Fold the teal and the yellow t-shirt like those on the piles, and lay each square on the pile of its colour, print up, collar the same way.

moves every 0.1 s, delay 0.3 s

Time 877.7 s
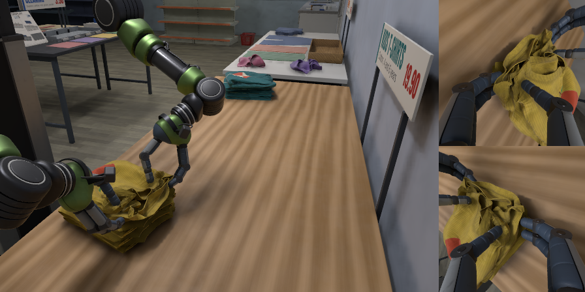C526 R449602379534584542518538409034t500474645i512524646m488524646e375514384 L468602411479584450412462473033t500526645i512475647m488477646e432516482

R500504494493504506500 L505503503508496496500
R500504493494505506500 L504503503508496497500
R499503493495504505500 L504502504507496498500m500495502
R499501493495504504500 L505501504506496498500
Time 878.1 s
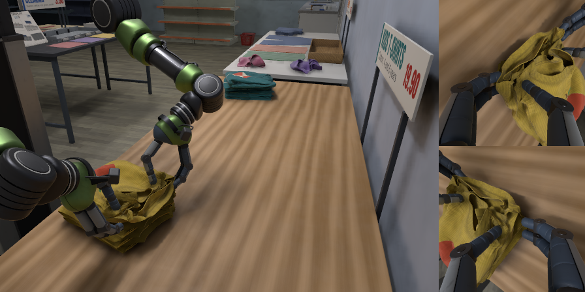C526 R449603377530589534512532406032t500475645i512524646m488524646e374515385 L470603411484589457411468466031t500525645i512476646m488479646e431517483

R499499492496504503500 L507499505505496498500m500497501
R498498491496503502500 L508498505504497498500m500500499
R498498490497503502500 L509498505503497498500m500501499
R498499490497503501500 L509498505502497498500
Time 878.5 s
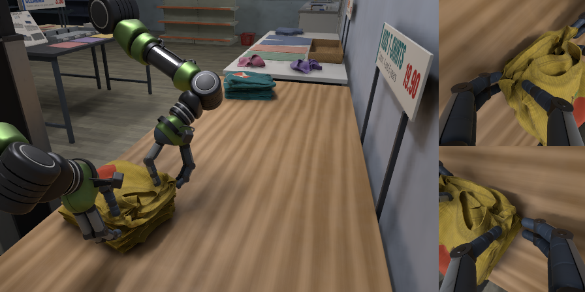C526 R450604374527592528506527404033t500475645i512524646m488524646e373516386 L472604413488592464412473460033t500525645i512476646m488475647e429517483

R499499493
Rt500500501 L503499502
hold
hold
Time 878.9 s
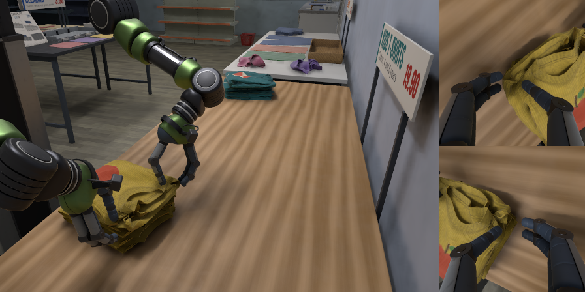C526 R449604371526594523502524403033t500475645i512524646m488524646e373516386 L475603414491594467413476456032t500525645i512476646m488475646e430517483

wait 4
Rt500501499
hold
hold
hold
R500499499 L500499500
R501499498t500499500 L502499499
R503499497 L503499498
R503499496 L504499497
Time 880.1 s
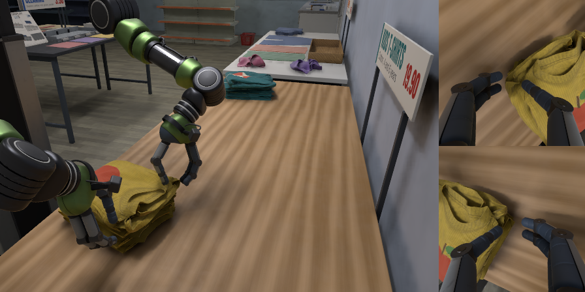C526 R449604370526594523502523403032t500476645i512524646m488524646e373516386 L476603414492594467414477455032t500525645i512476646m488475646e430517483

R503498496 L503499498
R503497497 L503497498
R502494498 L502494499
R500492498 L502492500
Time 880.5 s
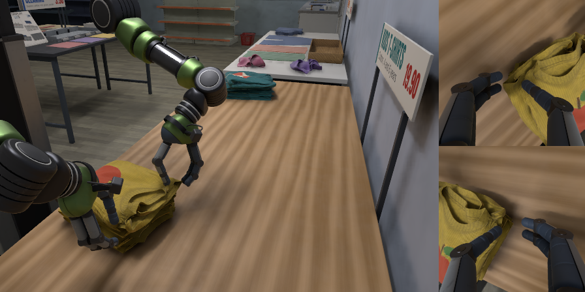C526 R450604369526594523502523403033t500475645i512524646m488524646e374515385 L477603413492594467414477455032t500525645i512476646m488475646e432516482

R499489499 L501489501
R498487499 L501487502
R499484499500501500500 L500484502500499500500
R498481499 L500481502
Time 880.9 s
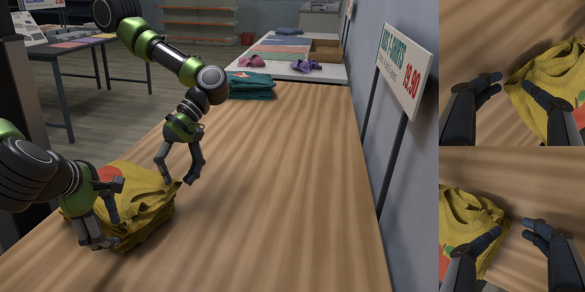C526 R451602368526594523502523403033t500475645i512524646m488524646e374515384 L478601413492594467414477455032t500525645i512476646m488475646e432516482

R498478499500503500500 L499478502500498500500
R497476500500503500500 L499476502499496499500
R497474501500505499500 L498474503499495499500
R495473503500506499500 L496474505499494499500
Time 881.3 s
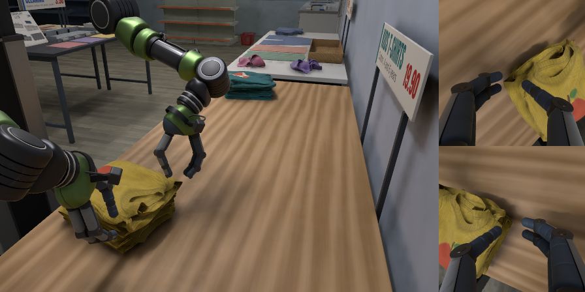C526 R451596368526594522500523403033t500475645i512524646m488524646e371517386 L478596413492594467414477455032t500525645i512476646m488475646e429518484

R493473505500508498500 L494473506499492499500
R490473507499509498500 L491474508499491499500
R488475509499510498500 L488476510499490499500
R486476510499511498500 L486477510499489498500
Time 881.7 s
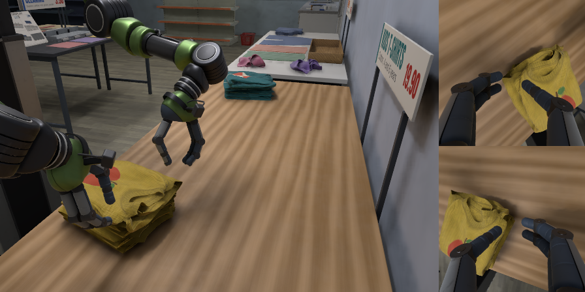C526 R450588368528594520494523403033t500475645i512524646m488524646e366520390 L478587414496594465417477449032t500525645i512476646m488475646e423521488

R486480511499511499500 L486481510499489498500
R487483510499509499500 L487485509499490499500
R491489507500506499500 L491490506
R496494504 L495495503
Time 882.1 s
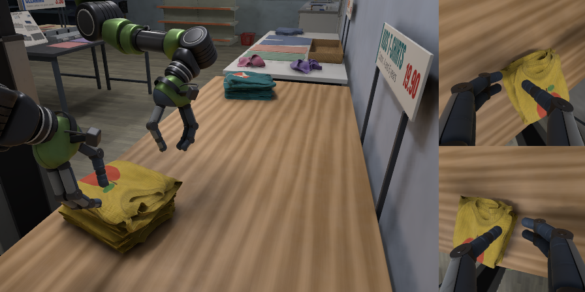C526 R446580370532593516483522404033t500475645i512524646m488524646e356523397 L474580417502593464423478440032t500525645i512476646m488475646e414524494

hold
hold
hold
hold
